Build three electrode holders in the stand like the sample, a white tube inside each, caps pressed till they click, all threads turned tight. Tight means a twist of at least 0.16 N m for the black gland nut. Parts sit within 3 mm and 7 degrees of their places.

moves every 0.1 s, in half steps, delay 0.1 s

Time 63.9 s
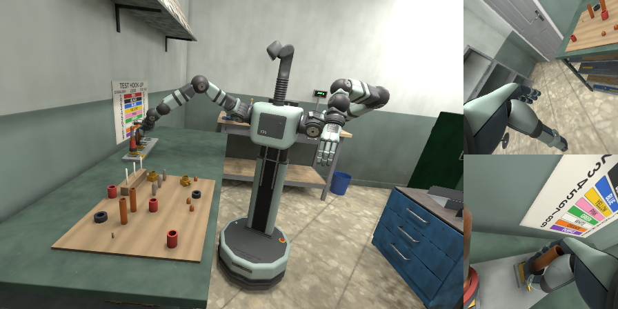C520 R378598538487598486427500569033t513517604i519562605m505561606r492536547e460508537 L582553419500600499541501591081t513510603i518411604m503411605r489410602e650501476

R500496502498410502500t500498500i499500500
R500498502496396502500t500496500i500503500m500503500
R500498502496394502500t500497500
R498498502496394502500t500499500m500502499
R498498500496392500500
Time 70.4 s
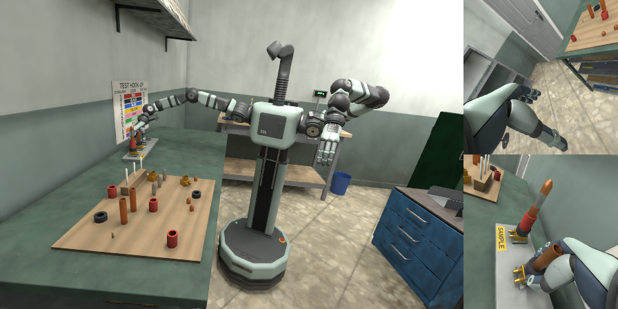C520 R377598538519596480428500431030t511518604i520560605m505561605r491534554e446524572 L582553419500600499541501591081t513510603i518411604m503411605r489410602e650501476

R502498502500558500500t502510498i499494499m500493498
R504500502500580500500t503510498m500493498r500500498
R506500502500596500500t502512498r500500498
R508500501500602500500t502513498r500500498
R508500501500604498500t502514497i499493498r500500498
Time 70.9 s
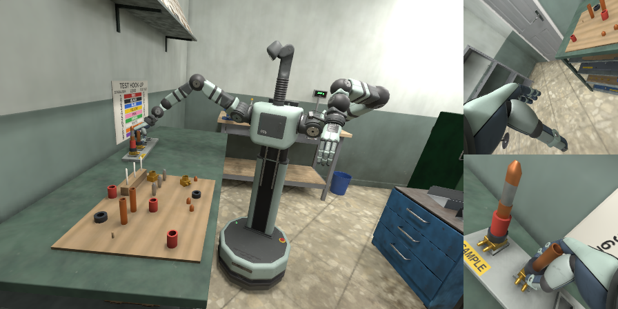C520 R377598538501596472400500497030t512517604i520559605m505560605r491534551e455506557 L582553419500600499541501591081t513510603i518411604m503411605r489410602e650500476

R508500501500602498500t502514497m500493498r500501498e529490413
R506500500500602498500r500501498
R506500498500604498500r500501498
R508500497500584500500
R506500500500542500500
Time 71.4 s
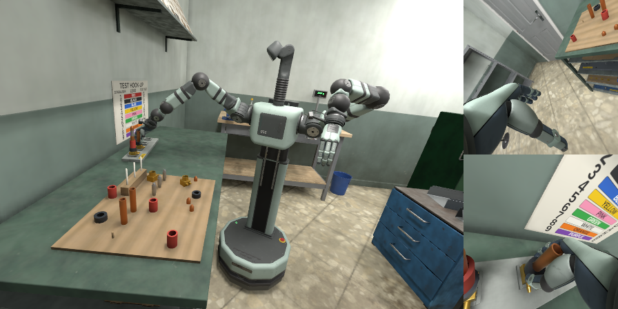C520 R377598538478596482436500577029t512518604i520559605m506561605r491535548e460508538 L582553419500600499541501591081t513510603i518411604m503411605r489410602e650501476

Rr500501499
R506500502498502498500
hold
hold
R504500500
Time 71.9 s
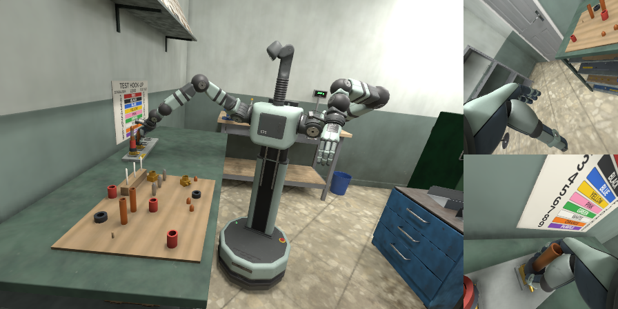C520 R378598538478596482438501578030t512518604i520560605m506561605r491536547e460509537 L582553419500600499541501591081t513510603i518411604m503411605r489410602e650501476

R504500500500498500500t501507499i500496499m500496499
R506498500500496500500t500499500i500499500m500499500
R506498500500488500500i500501500m500501500
R504498500500474498500t500499500
R502498502500450498500i499501500m500501500
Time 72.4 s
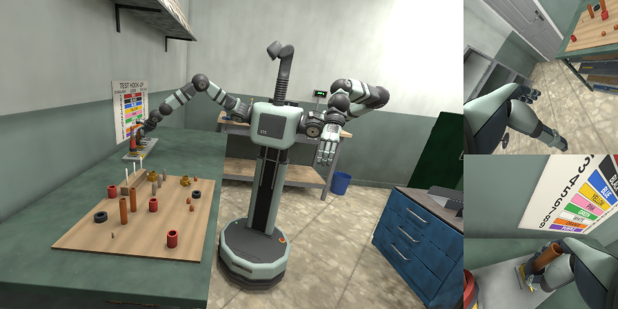C520 R378598538480596481431500572033t513517604i520562605m506562605r491536547e460507539 L582553419500600499541501591081t513510603i518411604m503411605r489410602e650501476

R500498504500420500500t500499500m500501500
R498498502500402502500t500496500i500503500m500504500
R498498502500396502500
R498498500500392502500m500502500
R496498500500390502500t500499500r500499503
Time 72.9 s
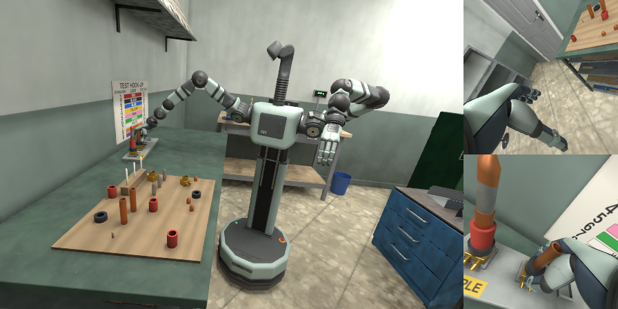C520 R378598538504596473401500486040t512513604i520565605m506566605r491536547e455506557 L582553419499600499541501591081t513510603i518411604m503411605r489410602e650501476

R496498500500396500500r500499504
R498500500502398500500r500499504
R502498502502414502500r500499505e463596571
R503496508500454502500r500499504
R502494504498486500500r500500504
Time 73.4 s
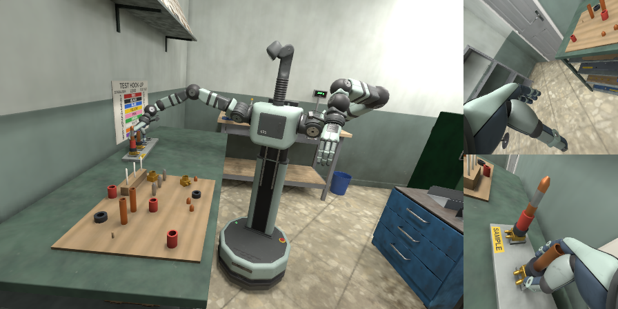C520 R377598538519596481431500428040t512513604i520565605m506566606r491534553e446525574 L582553419500600499541501591081t513510603i518411604m503411605r489410602e650501476

R504496500500498500500r500500502
R504496500
R502498500500496500500t500503500i500497500m500497500
R502500498500480498500t500505500i500495500m500494500
R500500502500470498500t500505500i500495500
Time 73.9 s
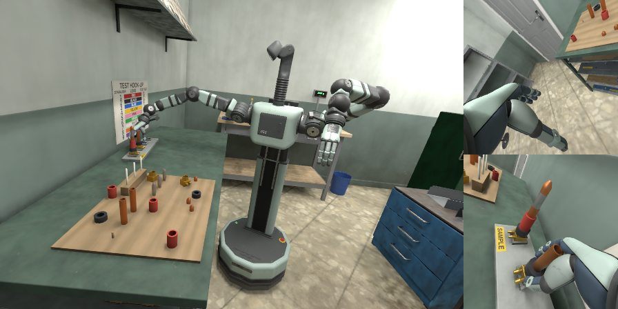C520 R378598537521596483437500423036t513515604i520563605m506563606r491534555e445529576 L582553419500600499541501591081t513510603i518411604m503411605r489410602e650501476

R500498506500474498500t500504500i500495500m500494500
R502496504500486500500t500499500i500495500m500499500
R504496502500500500500t500502500i500498500m500498499
R504496500500514500500t500508499i499497499m499496498r500500499
R506498500500528500500t501514497i499495498m499493497r500500497
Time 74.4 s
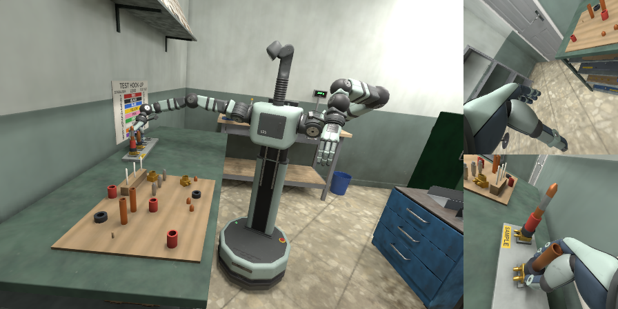C520 R377598538523596485443501418031t512516605i520559606m506561605r491534555e445535577 L582553419500600499541501591081t513510603i518411604m503411605r489410602e650501476

R506498502498538500500t501515497i499494499
R504496504498542500500t502515497i499494499m500492498
R504498504500542500500i499493499r500500498
R504498502500556500500r500500498
R504500502500580500500r500500498e531426433
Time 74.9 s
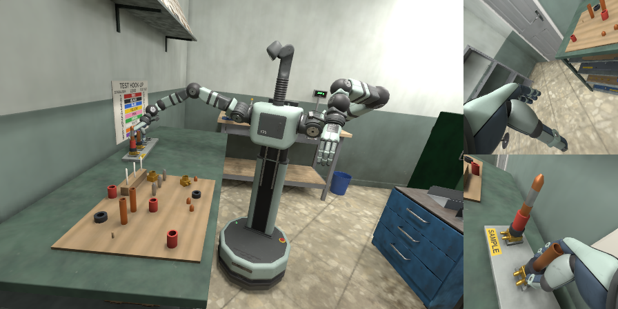C520 R377598538516596476415500447029t512518604i520559605m505560605r491534551e449517569 L582553419500600499541501591081t513510603i518411604m503411605r489410602e650501476

R506500504500596500500
R508500503500602500500r500501498
R508502501500602498500
R508502501500602498500
R508500499500602498500r500501498
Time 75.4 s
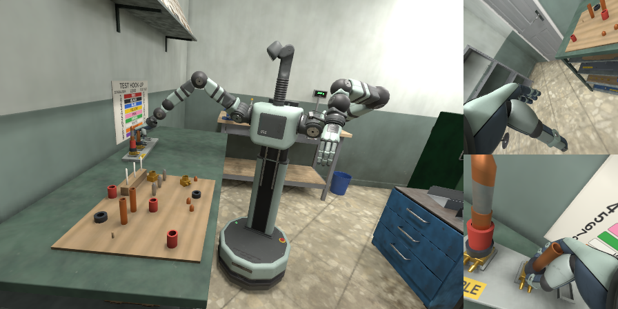C520 R377598538491596473406501534029t512518604i520559606m505561605r491535549e458505549 L582553419500600499541501591081t513510603i518411604m503411605r489410602e650501476

R508500499500602498500
R508500497498582500500
R508500497498542500500
R506500500
hold
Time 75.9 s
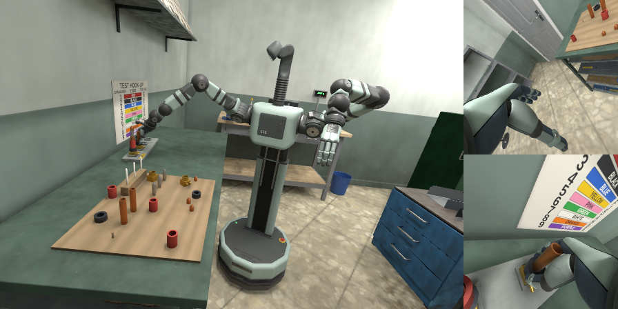C520 R378598538477595481438501578029t513518605i520559606m505561605r491536547e460509538 L582553419500600499541501591081t513510603i518411604m503411605r489410602e650501476

hold
R506498500500496498500t500507499i500496499m500496499
R506498500502492498500t499500500i500499500m500499500
R504498500500482500500t500499500i500501500m500501500
R504498502500466500500
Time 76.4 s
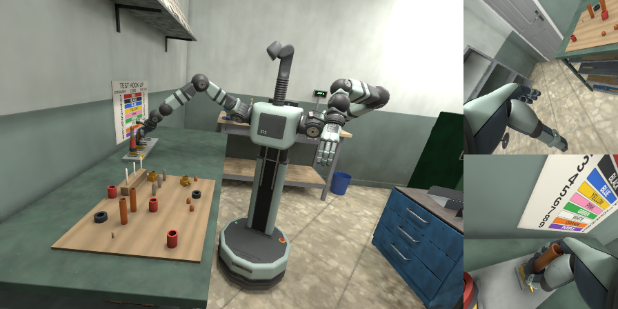C520 R378598538478596481433500574032t513517605i520560606m506562606r491536547e460508539 L582553419500600499541501591081t513510603i518411604m503411605r489410602e650501476

R502498502500436498500t500499500i500501500m500501500e495478539
R498498502500408498500m500501500
R498498502500396500500t500495500i499504500m500505500
R498498502500392502500t500496499i499505499r500499504
R496498500498392502500t500498499
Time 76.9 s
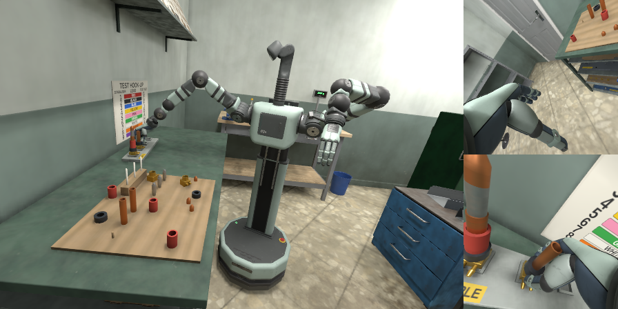C520 R378598538499596472400501506040t513513605i520565606m506566606r491535548e456505555 L582553419499600499541501591081t513510603i518411604m503411605r489410602e650500476

R496498498498392500500i500501500m500500499r500499505
R498498498500398500500r500499504
R500500500502404500500t500500501m500499500r500499504e462602579
R502498504500434502500i500499500
R503494508498472502500
